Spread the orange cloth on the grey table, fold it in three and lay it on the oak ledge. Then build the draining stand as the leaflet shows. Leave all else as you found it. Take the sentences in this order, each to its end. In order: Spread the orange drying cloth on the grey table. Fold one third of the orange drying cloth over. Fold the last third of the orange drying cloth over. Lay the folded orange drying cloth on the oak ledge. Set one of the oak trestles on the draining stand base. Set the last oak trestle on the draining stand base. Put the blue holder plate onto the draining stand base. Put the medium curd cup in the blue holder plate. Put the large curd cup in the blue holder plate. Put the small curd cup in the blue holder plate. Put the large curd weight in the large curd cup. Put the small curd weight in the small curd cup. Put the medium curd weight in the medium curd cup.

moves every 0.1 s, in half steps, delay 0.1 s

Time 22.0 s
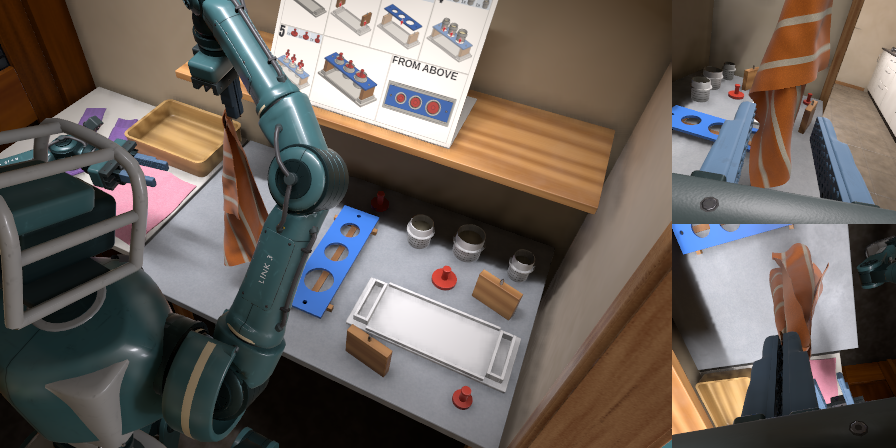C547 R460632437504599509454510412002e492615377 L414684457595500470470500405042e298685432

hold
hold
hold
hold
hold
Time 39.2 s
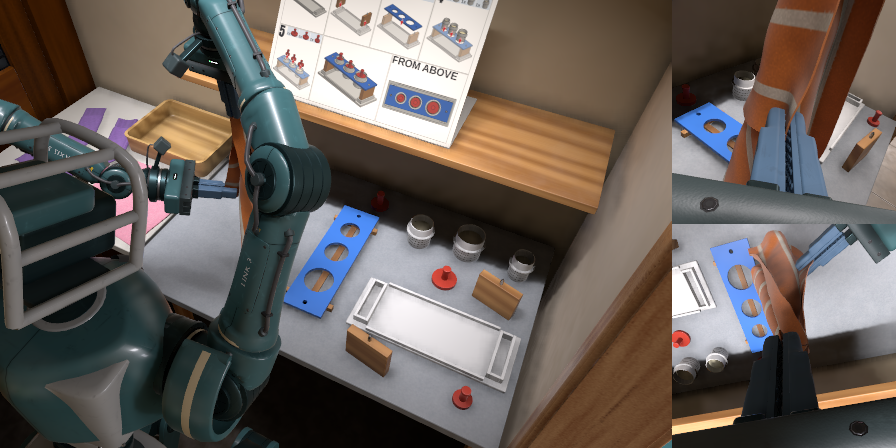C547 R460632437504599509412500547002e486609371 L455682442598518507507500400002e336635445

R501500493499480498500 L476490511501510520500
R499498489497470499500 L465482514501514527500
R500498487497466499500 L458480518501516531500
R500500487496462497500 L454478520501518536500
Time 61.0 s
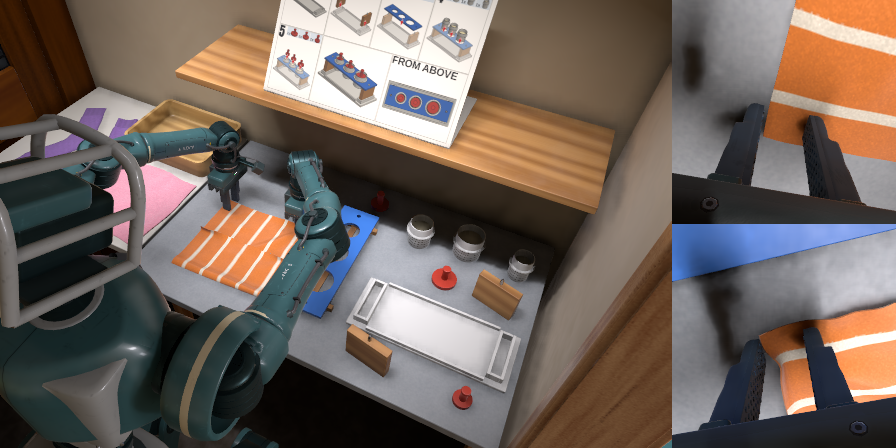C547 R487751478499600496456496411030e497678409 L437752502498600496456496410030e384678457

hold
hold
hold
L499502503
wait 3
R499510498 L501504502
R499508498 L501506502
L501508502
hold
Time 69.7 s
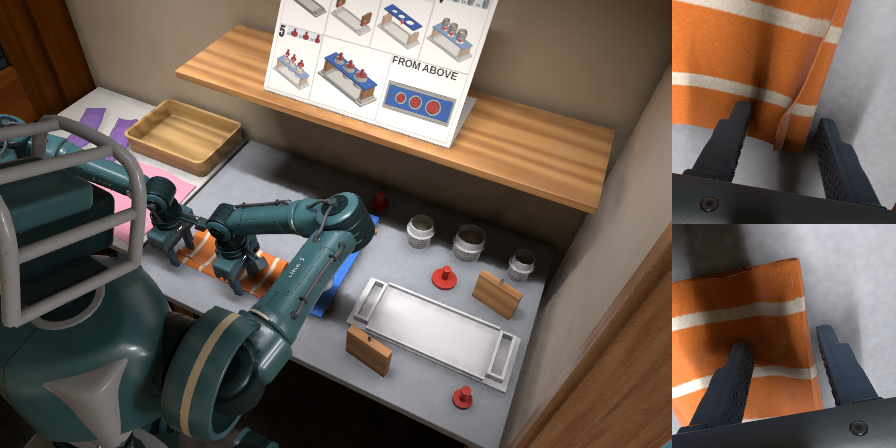C547 R453752437509600502453506412048e506664403 L413752458505600505452507412048e342666459

R500506500
hold
hold
R500506500500500500474 L500506500499500498474
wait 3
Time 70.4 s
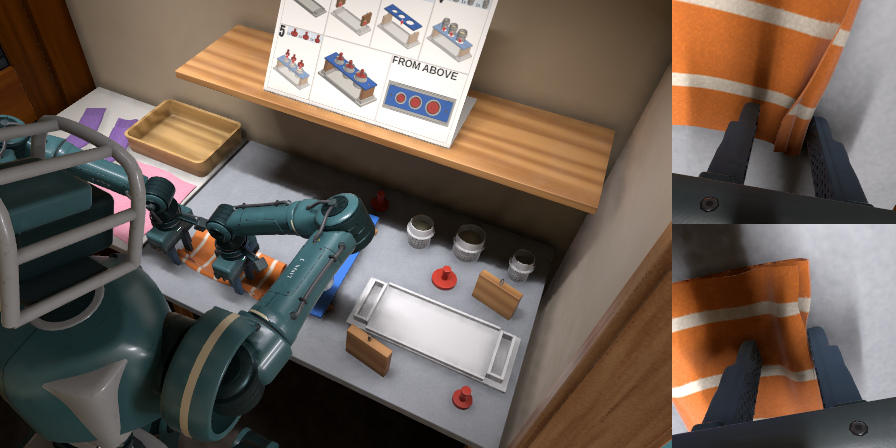C547 R453752437509600502453506412027e506664403 L413752458506600505452508412027e341666459

hold
hold
R501506497500500500490 L498506496498498501490
R503504496500500500490 L500506496498498501490
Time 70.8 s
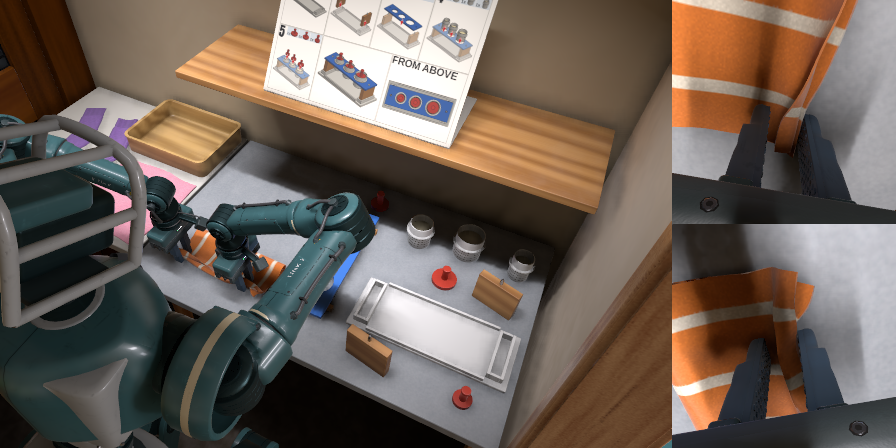C547 R453752437509600503453507412018e506664403 L413752458507600506453508412019e341666459

R503504496498500501491 L500506496498500501491
R501506497497500499494 L499508498498500501493
R501506497497500499494 L499508498498500501494
R501506497497500499494
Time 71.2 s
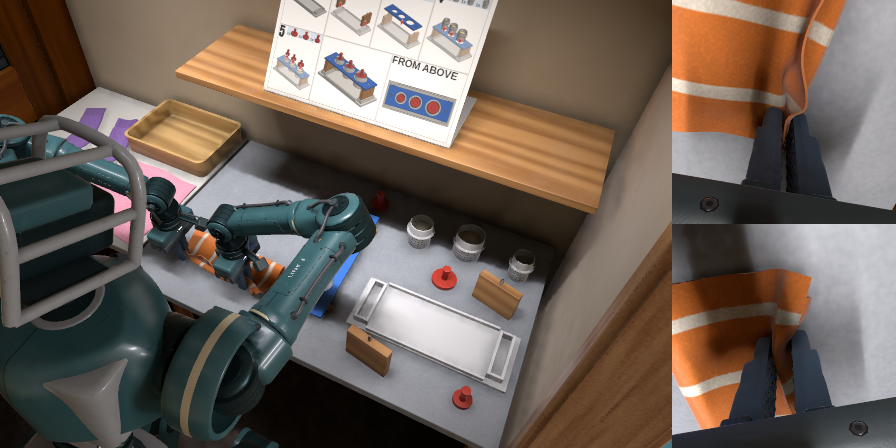C547 R453752437509600503453507412013e506664403 L413752458507600505453508412005e341666459

hold
hold
L498508501498500501490
hold
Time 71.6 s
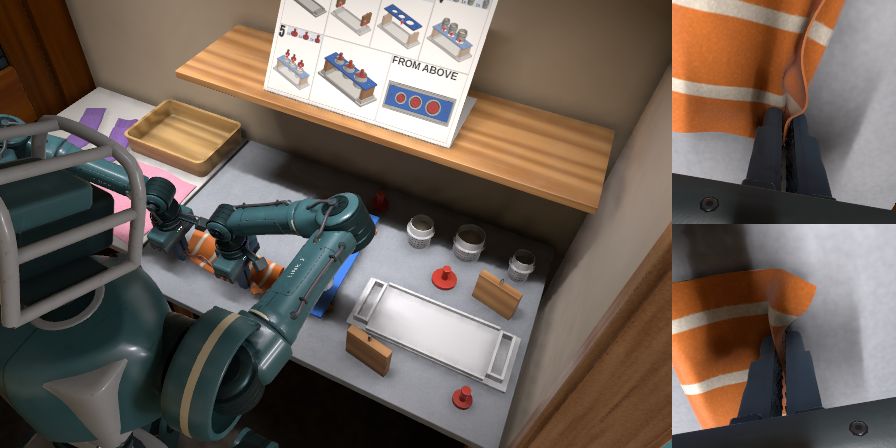C547 R453752437509600503453507412005e506664403 L413752458506600505453508412005e341666459

hold
R505482504504500498500 L501484506502500499500
R510458510505500497500 L505460513505500497500
R511432517509500495500 L509434518509500495500
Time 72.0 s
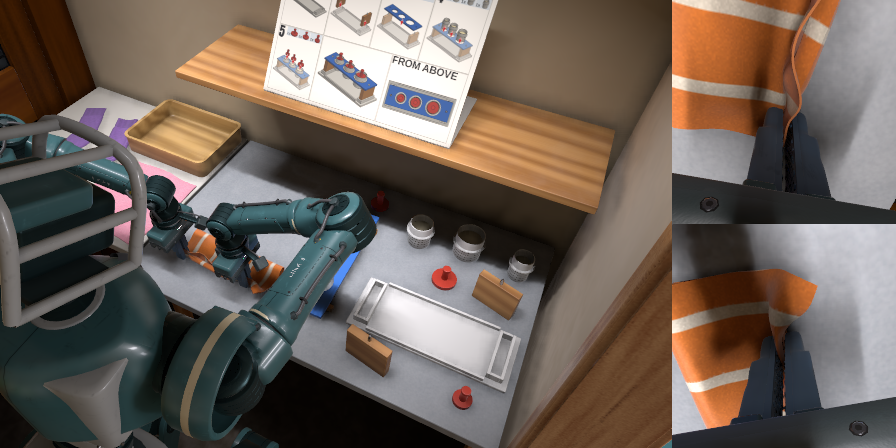C547 R454748438510599505453509412004e507661402 L414748459507600507453509412005e340664458

R511424517510500493495e501450486 L509424518512500496500
R509430516511500494500e500452487 L509428516510500497500
R507446512507500496500e501464488 L507444512507500496500
R504470507 L504470507
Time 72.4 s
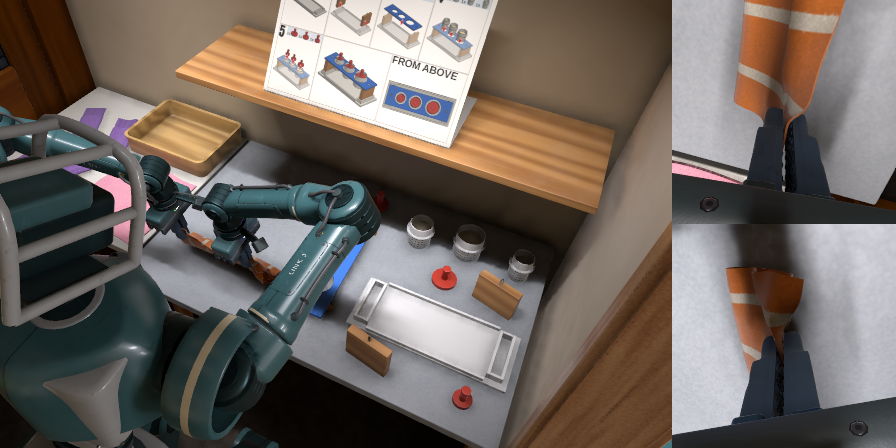C547 R456734441513598512454516413003e508652399 L416734462510599513453516413005e338658457

hold
hold
hold
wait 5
R505474502504498498500 L504474500504498500500
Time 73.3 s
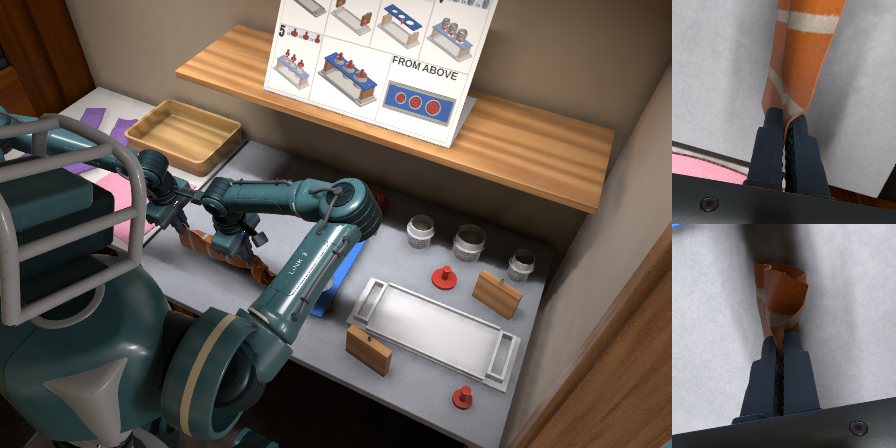C547 R456732441514598512454517413003e508652399 L416733462511599513453517413005e338657456

R511446503508496498500 L509444500508496498500
R514416506512494498500 L513416500512494498500e501452486
R517402507514494497500 L515402499516494496500
R521394509516492496500e516446453 L519394497517492498500
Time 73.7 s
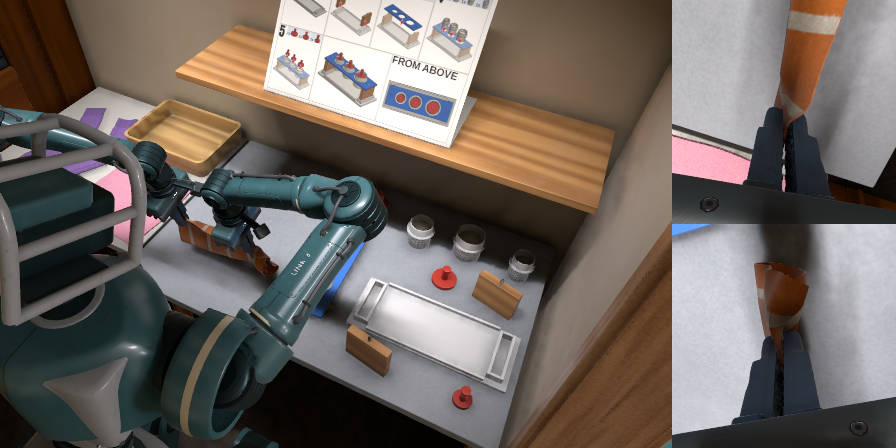C547 R458720442514597519457523413003e511644392 L418720462512597520456523413004e338649454

R524394510518492495500 L520394496519490497500
R525394512520490496500 L524396498520490496500
R526396511522490495500 L524396498520490496500
R529394512524490494500e518466445 L528392496523488497500e526438472
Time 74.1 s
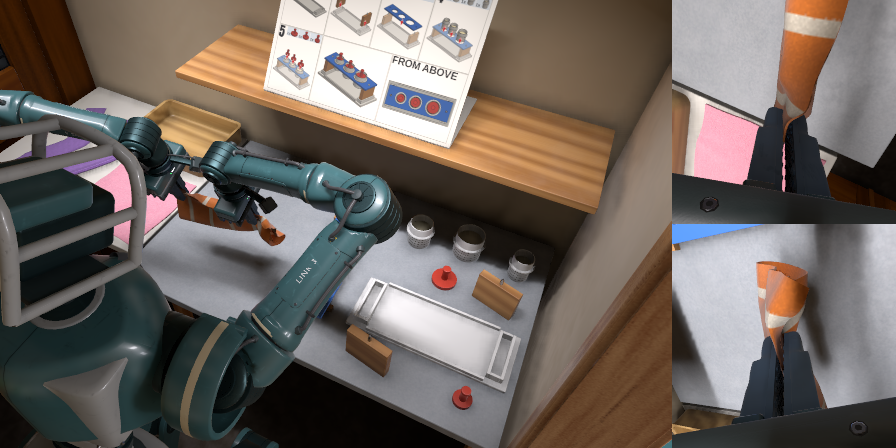C547 R463697444515593532463536414003e515636382 L422698461513593534463536414004e341638450

R532394512524488494500e518470445 L529394496525488496500e530436468
R533392514525488496500e521478446 L529394496527488495500e531440465
R533394514525488496500e520484448 L529394496527488495500e532446462
R533396514527488495500e517488452 L529394496527486495500e534448461
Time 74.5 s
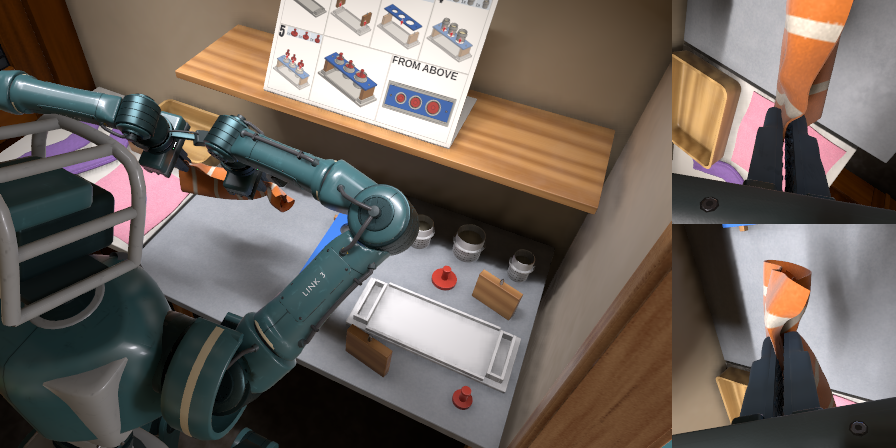C547 R469675446515586549472551419003e519631371 L428676460512585550472552419004e348626443

R533394514527488495500e517492455 L529394496527486495500e536448458
R537398514528486494500e519498456 L534398495528486494500e542450455
R543402517530484493500e522506456 L540402494530486493500e549454451
R549414519532484492500e527516458 L545412491533486494500
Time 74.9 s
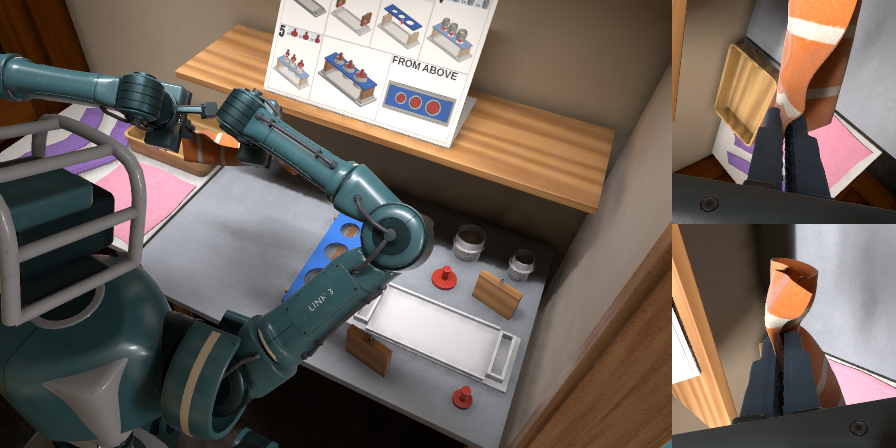C547 R477654449513574566482567428003e523630361 L434654458510574567482567428004e356615433

R554424521535484493500e530524459 L549424490533484494500
R557438522535484493500 L550438491535484493500
R560450522533484494500 L553450489535484493500
R560458522533484494500 L553456489535484493500
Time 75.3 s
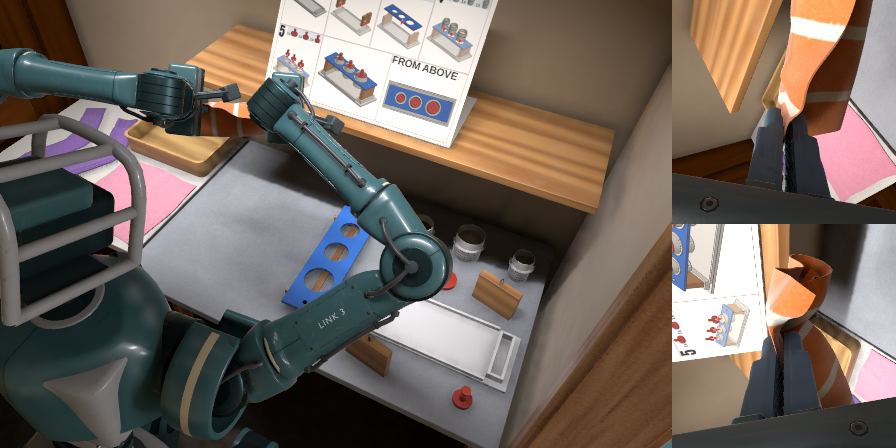C547 R488639453508556583493583444003e529636354 L444639456504556583492583445004e370609423

R557460522533484494500 L552458488533484494500
R548466517527488495500 L543466491527488495500
R536474512520492496500 L530474493520492496500
R517486507512494498500 L514486497512496496500
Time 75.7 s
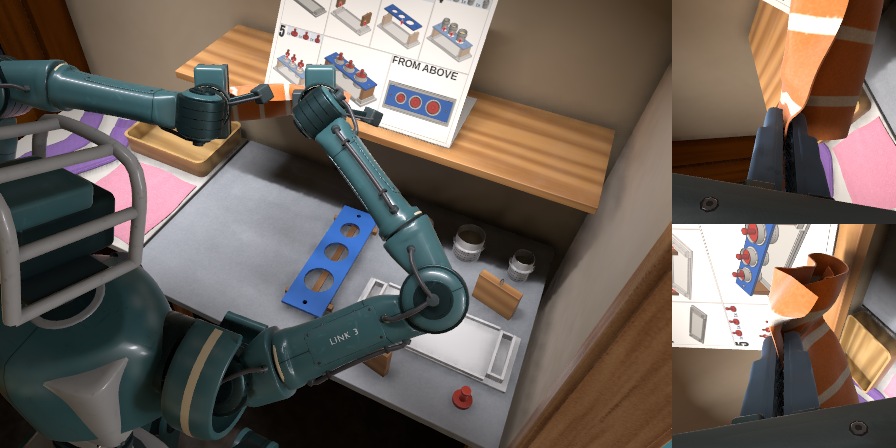C547 R499631456501538593502593462003e534644349 L454631454497538593501593462004e382608415

R505494502
L500500500
R500500500
hold
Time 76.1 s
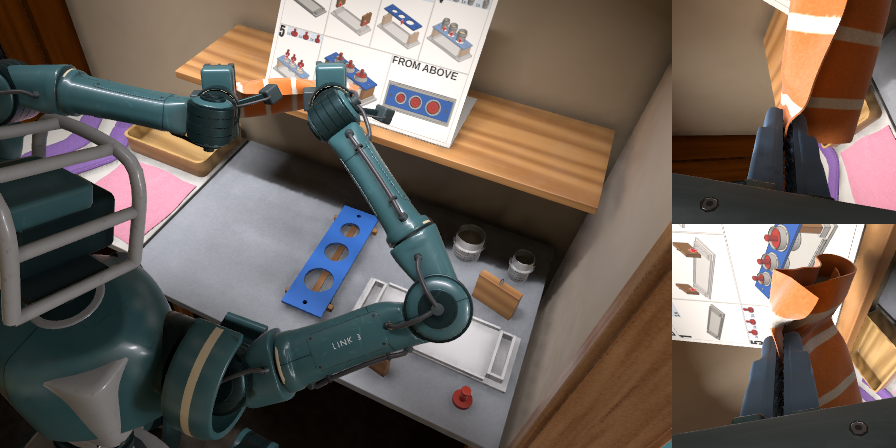C547 R500630457499534594503594466003e535645348 L455630454496535594502594465004e383608414

hold
B502498494
B506495481
B510491466
B514487452
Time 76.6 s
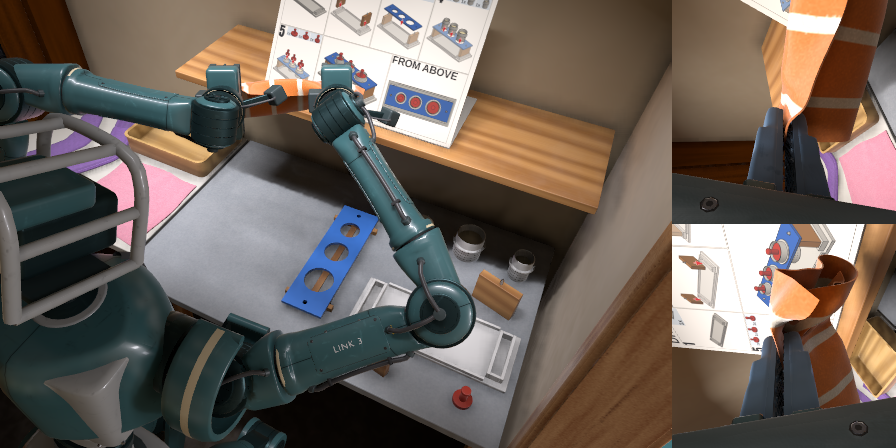C547 R508630453504534594501594465003e537644343 L463630452501535594501594465004e389608416

B517484442
B520481433
B521479427
B522478422
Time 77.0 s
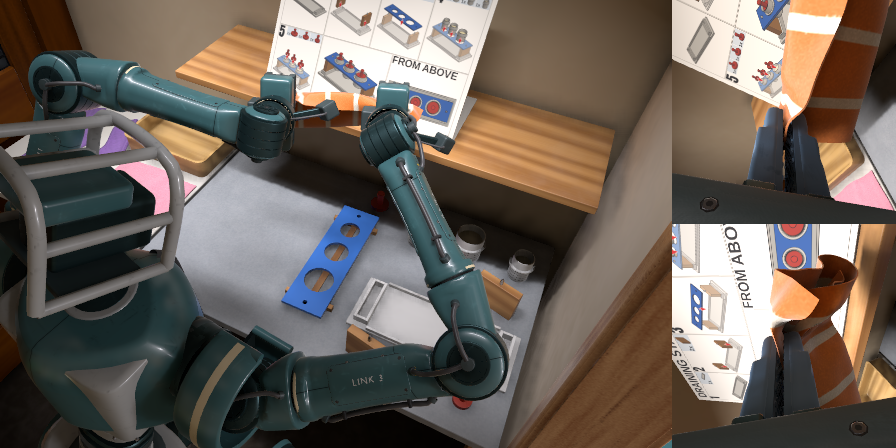C547 R536630437521534591495594466003e543645323 L491630444518535592494594466004e412608422

B521479423
B521480426
B519481433
B517484442
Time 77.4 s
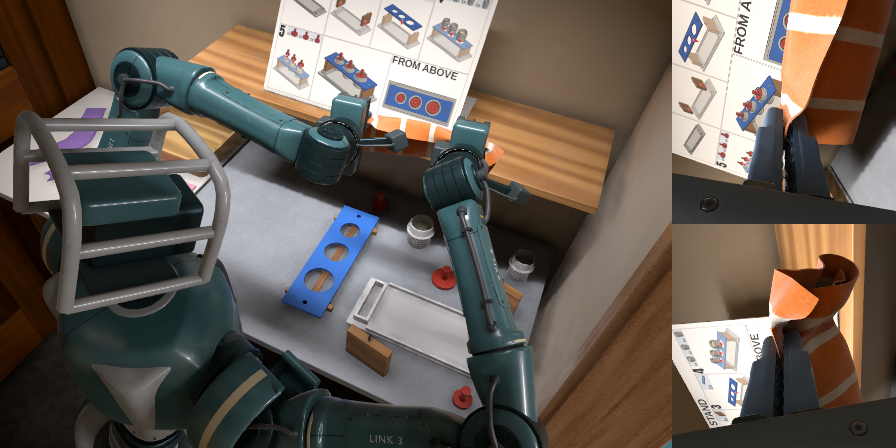C547 R563630411540534585488594468003e546645298 L521630428537535586487594468004e438608424

B513487454
B510491467
B505495482
hold
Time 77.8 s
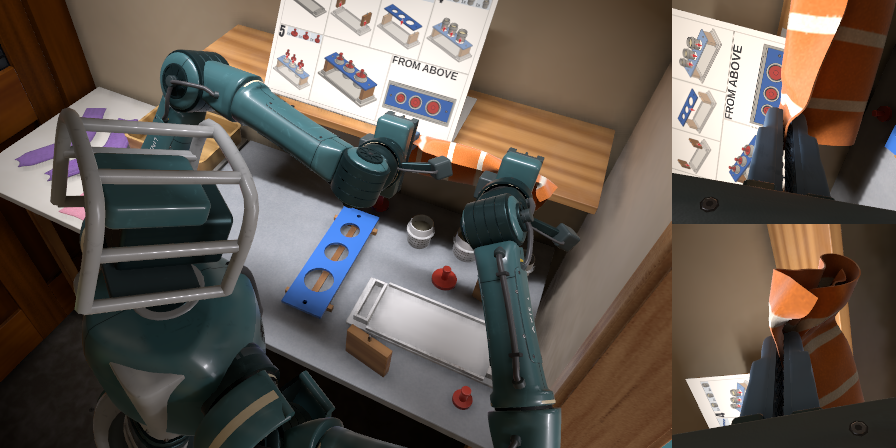C547 R574630397549534580485594469003e545645286 L534630418546535582484594469004e451608422

hold
hold
hold
hold
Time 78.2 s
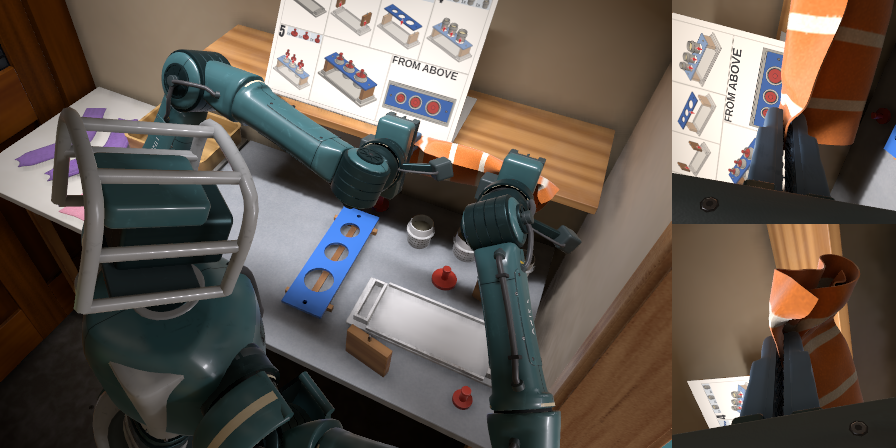C547 R573630397549534580485594469003e545645286 L533630418546535582484594469004e451608422

hold
hold
hold
hold
R525500512 L525500512
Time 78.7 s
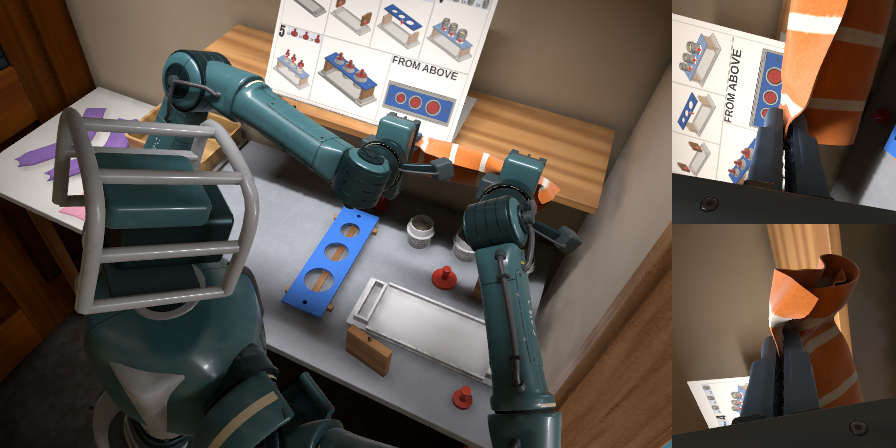C547 R573630397549534580485594469003e545645286 L533630418546535582484594469004e451608422

R549500524 L550500525
R575504539 L575502539
R588504546502502499500 L588502546502502499500
R590504554504502498500e517496561 L590502554504502498500
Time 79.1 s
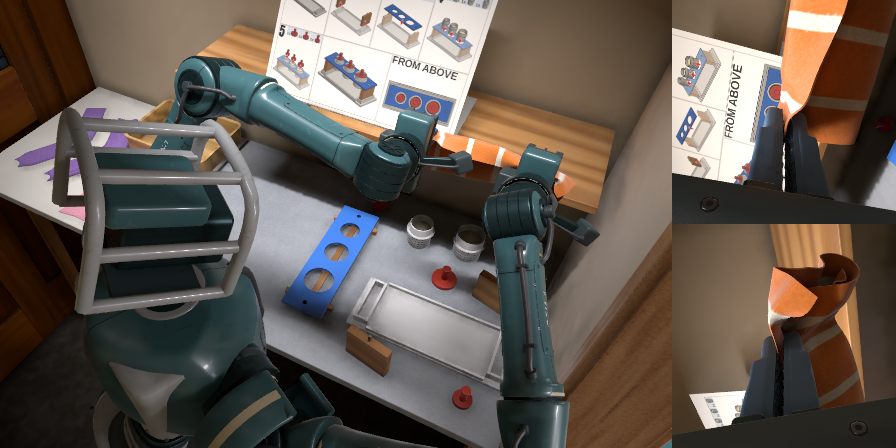C547 R585630403549535580484594469003e548645294 L545630424546535582484594469004e459613422

R584506564506502499500e516496568 L586504563505502497500
R575510576507502496500e515502574 L577510575507502496500
R564514586509502495500e513506584 L566514585511502494500
R555518593511500494500e512512589 L556516592512502493500
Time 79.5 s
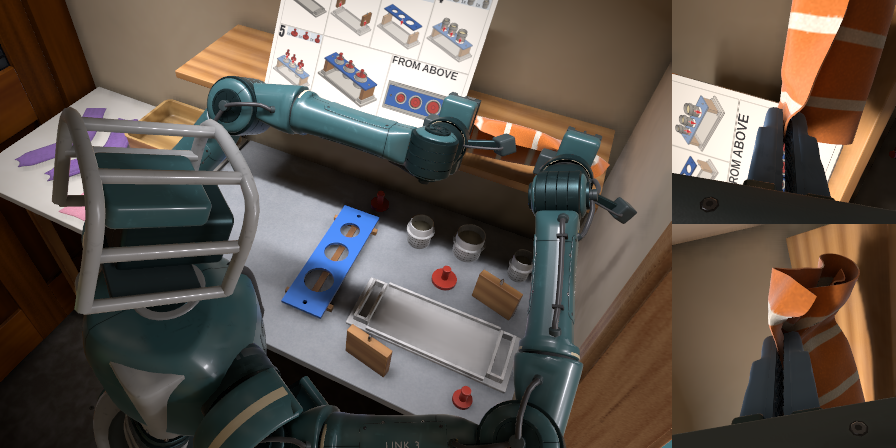C547 R602631416550531581486595472003e552645310 L562632437547531583485595472004e468621423

R548518594512500493500e506516592 L551516595512500493500
R548518594514500492500e502520597 L548516594512500493500
R548518593512502493500 L547518591512502493500
R540512578512502496500 L539514577511502494500
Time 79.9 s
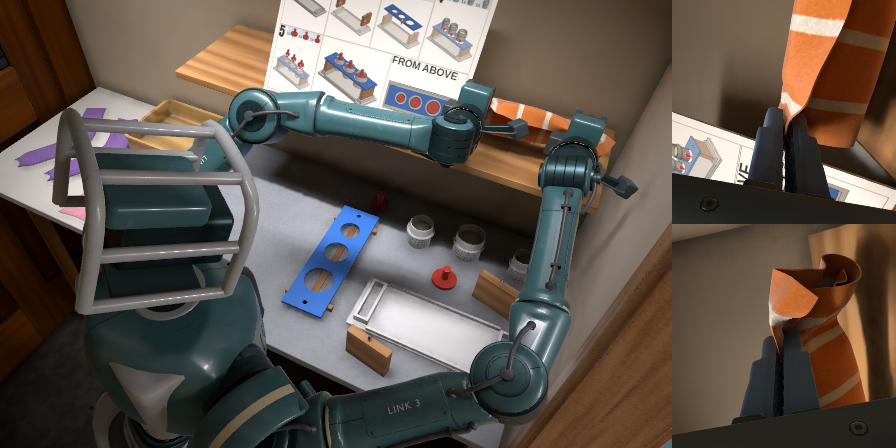C547 R613635435551523583490597480003e552649330 L573635456548523585489597480004e474629428

R527508558509500495500 L529512557507500496500e522542520
R513504529 L516504530505500497500
R505504509502500499500 L506504511502500499500
R496518493495500503500 L496518493495500503500
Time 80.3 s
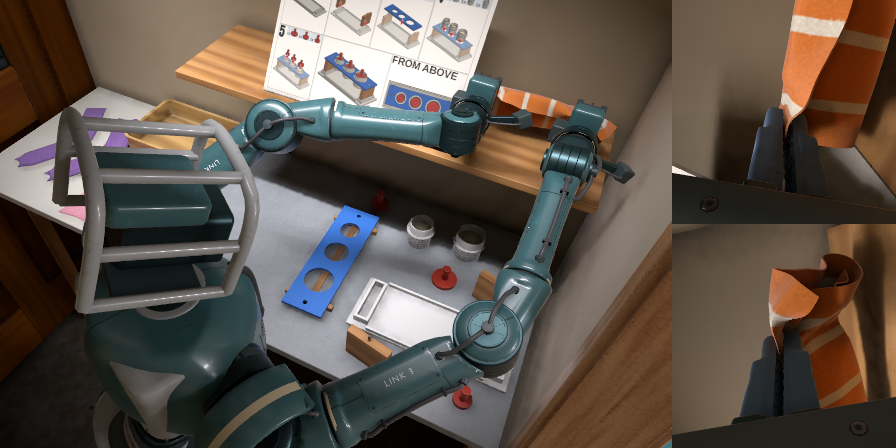C547 R618637446552518584492598484003e550652340 L578637467549518585492598484004e477635431

R491538482488500507500 L491538482488500507500
R489550476482500509500 L488552477482500509500
R488552474479500511500 L487552475479500511500
R485544472479500511500 L486546474479500511500
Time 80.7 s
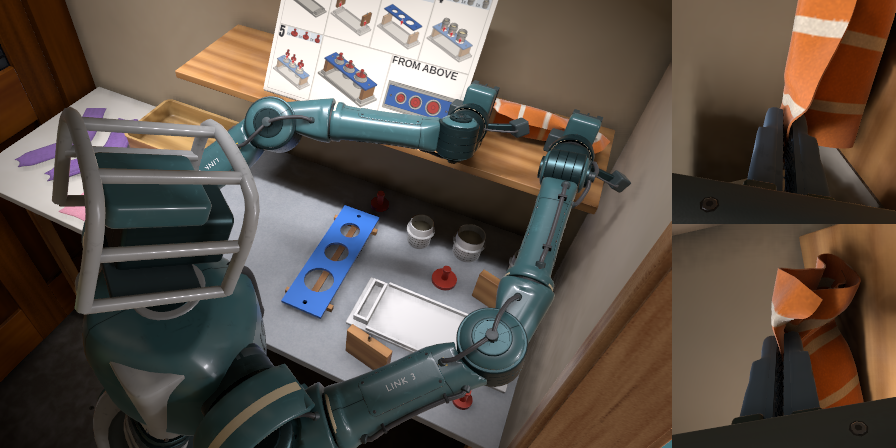C547 R616645442551528582487596475003e552652335 L576645463548528583487596475004e476635433

R484538470481500510500 L484538470481500510500
R483528468481500510500 L483528468482500509500
R482522467481500510500e499484478 L482522467482500509500
R482518467482500509500e499480480 L482518467481500510500
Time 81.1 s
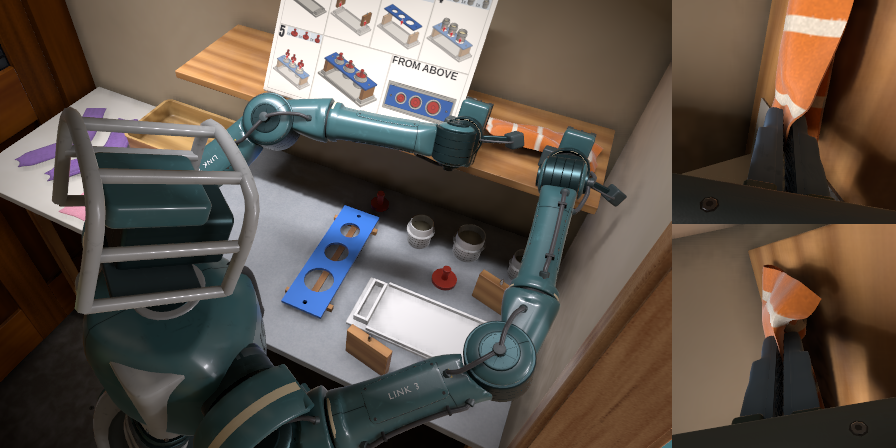C547 R613652436548543576480590462003e553651330 L573652457545542578480591463004e475634434

R482518467482500509500 L482518467481500510500
R483518468482500509500 L484516470482498509500
R488514473486500508500 L486516474486500508500
R491508484491500505500 L491510484491500505500
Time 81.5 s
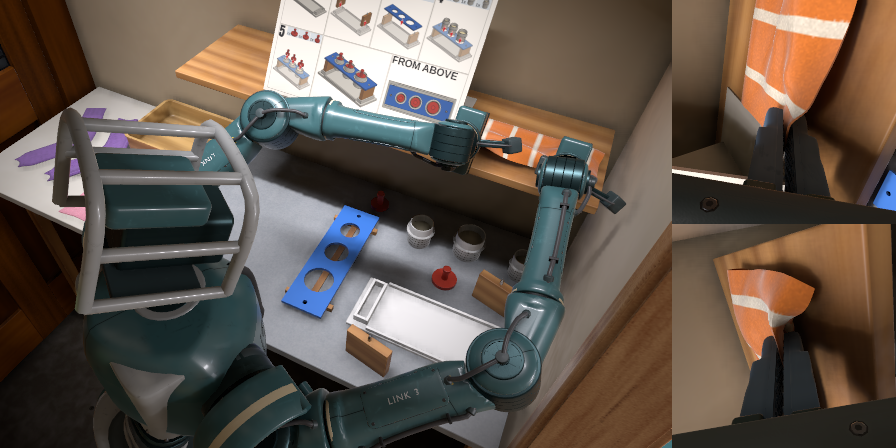C547 R609656429545555571474584452003e552648326 L569656450542555572474584452004e475634434

hold
L500500500
hold
R500500500500500500517 L500500500500500500516
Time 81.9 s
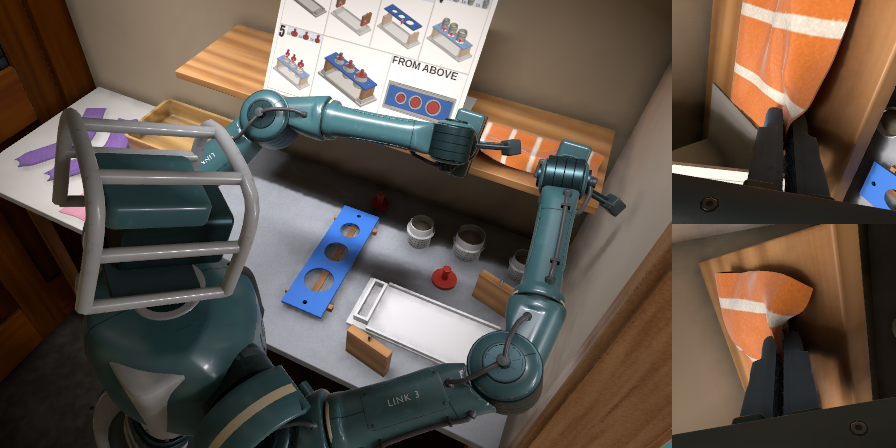C547 R608657428544557569473582449003e552648326 L568657449541557571473582449004e475633434

R500498500 L500498500
R500496500 L500494500
hold
R497504495 L497498495
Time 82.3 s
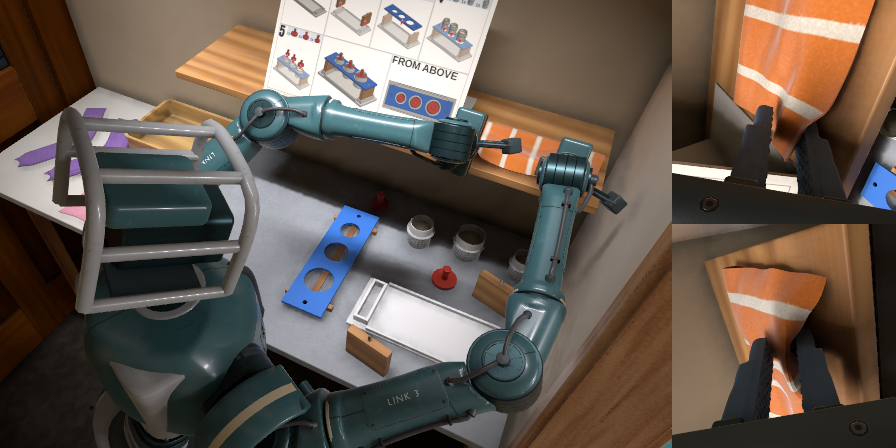C547 R608655428545556570474583450019e552648326 L568656449541557571473582449020e475633433

R487492480 L489486479
R476474460 L479470461
R468454445 L468454445
R463448440 L465450439
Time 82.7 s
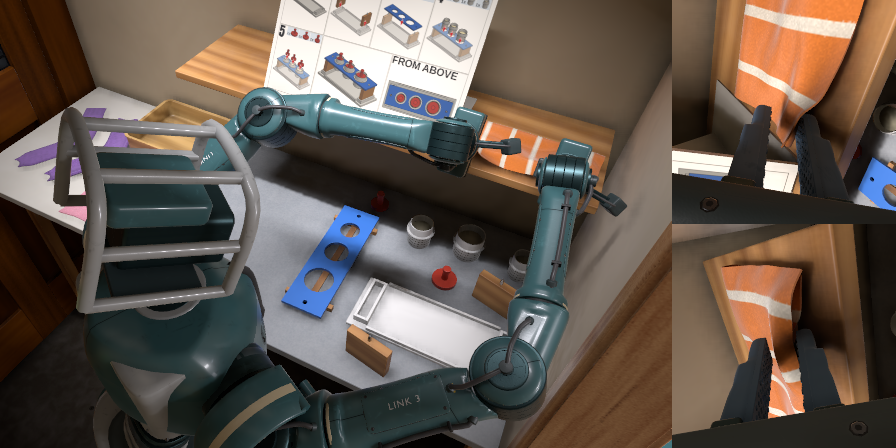C547 R605652423544557569473582450020e552646319 L566652444541557571473582449020e473629431

R465456448 L469454446
R473464458 L475464457
R485482476 L485480476
R495494491
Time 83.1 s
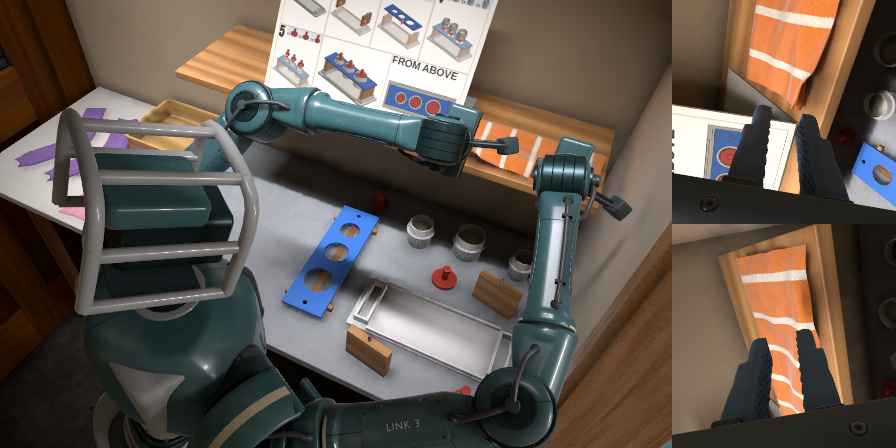C547 R598643413544557569473582450020e551643311 L559643433541557571473582450020e470625428

Re497492499
hold
hold
R489522488491500505500 L482518492491500505500
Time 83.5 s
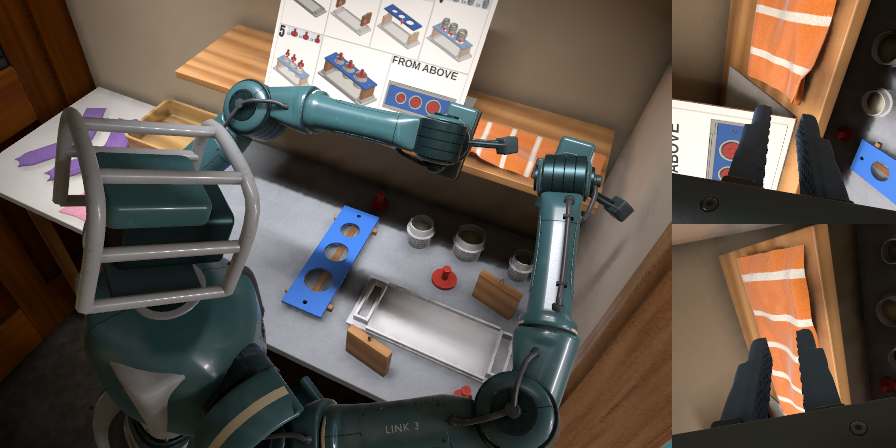C547 R598643412544557569473582449020e551642311 L559643433541557571473582449020e470625428

R479546473482500509500 L463540481482500509500
R467566461476500515500 L442558472475500513500
R460580451472500520500 L431570465470500516500
R456588449468500522500e500508475 L426578463467498520500
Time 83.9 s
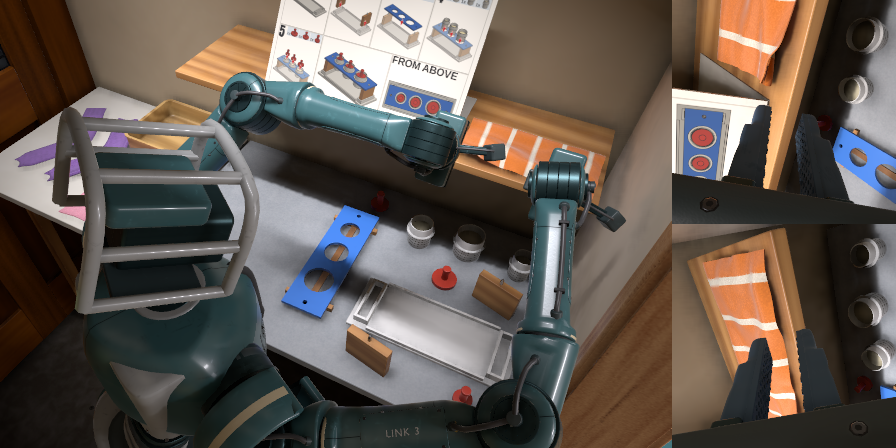C547 R593653406539569561467573440020e551644306 L550652429537569563468573439020e466624436

R456588449467500520500e499506478 L428582464467498520500
R455586447467500520500e499508482 L431586465467500520500
R456586444467500520500e501512486 L434588465466500521500
R455584447468500522500e502514487 L435588464466500521500
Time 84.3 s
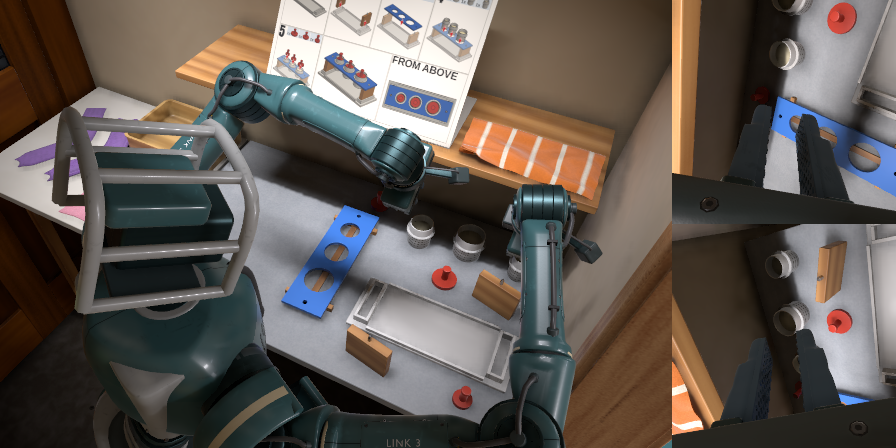C547 R584672396528585544458552426020e551646302 L536669421527585545459552425020e464629447

R455584447468500522500e504514491 L436590466466500521500e492534548
R455584447467500520500e505516493 L437590468467500520500
R454582445467500520500e504514495 L439590467467498520500
R454582445467500522500 L441590466467500520500
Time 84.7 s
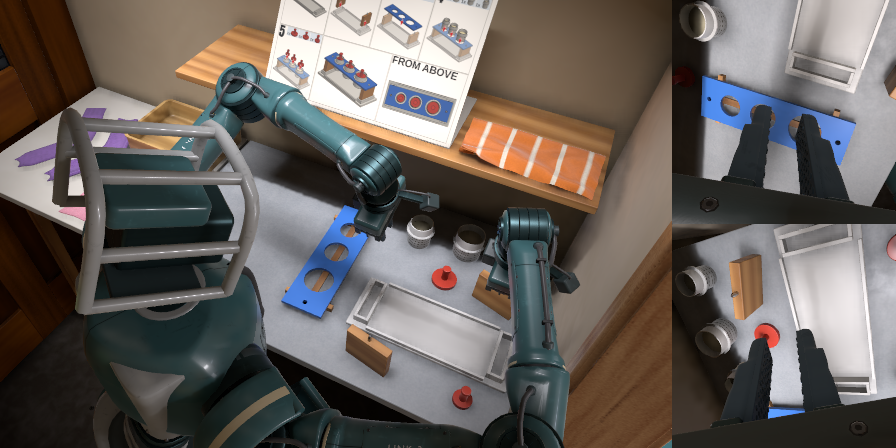C547 R575689384515596523452527416020e552649300 L522688414514596523453527416020e462637457

R458578448468500522500 L444586469467500520500
R465564455475500516500 L453570475472500515500
R473548467481500510500 L465552480481500510500
R483524482489500506500 L480528488489500506500
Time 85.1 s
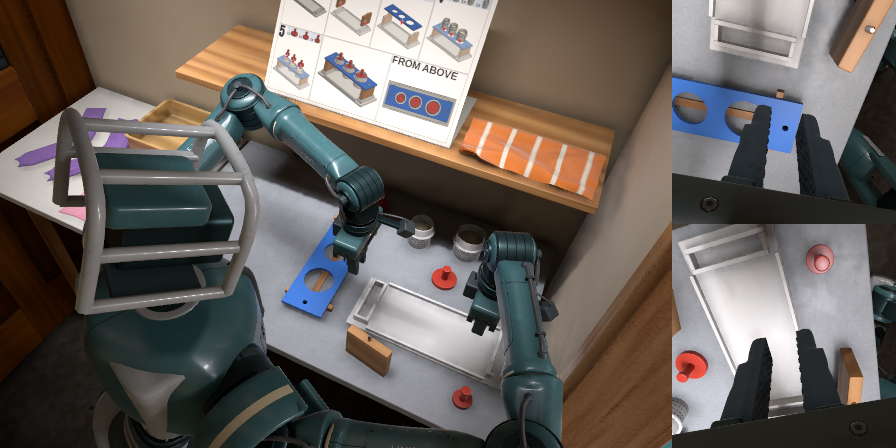C547 R567704375502600503450504413020e553653300 L512704409502600503452503412020e461647464

R494508494
hold
hold
hold
R500502500
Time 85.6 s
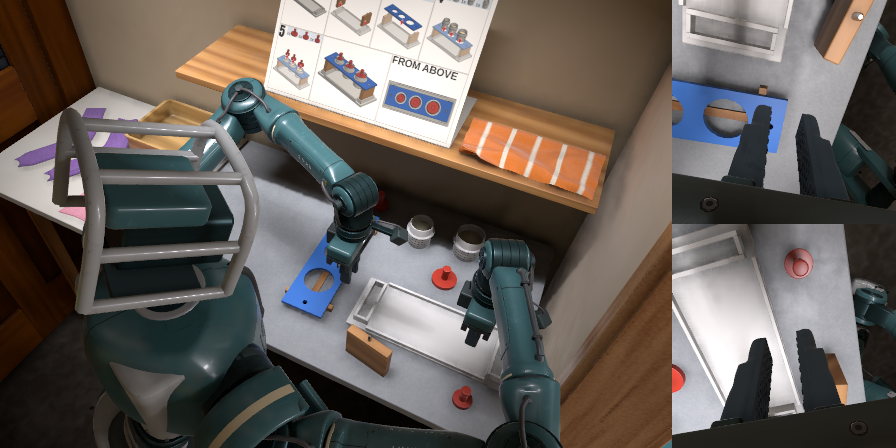C547 R565706373500600500450500413020e553654300 L510706408500600500452500412020e461648465

R500510500e498506501 L500510500e502508499
R500526500e498522501 L500526500e502526499
R500542500e500538500 L500544500e502542499
R500552500e501546502 L500552500e502548499
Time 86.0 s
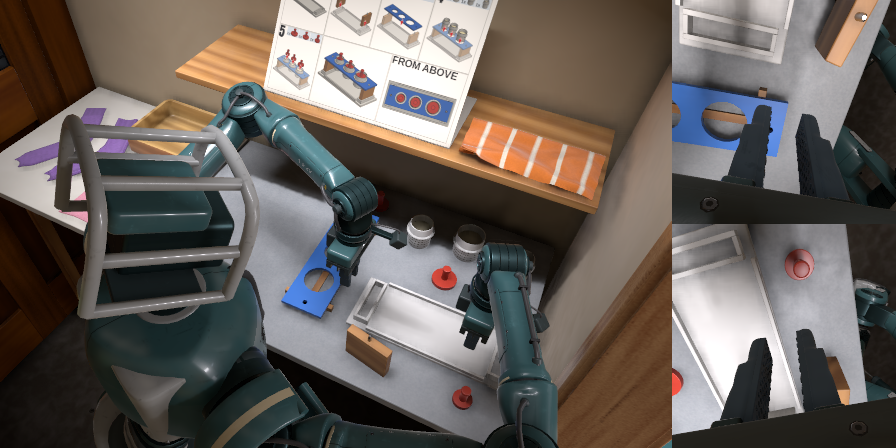C547 R565711373500600500450500413020e553658300 L510711408500600500452500412020e461653465

R500552500e501548502 L500552500e502548499
R500548500e501548502 L500548500e500546500
R500534500e500542500 L500534500e499540498
R500516500 L500516500e499522498
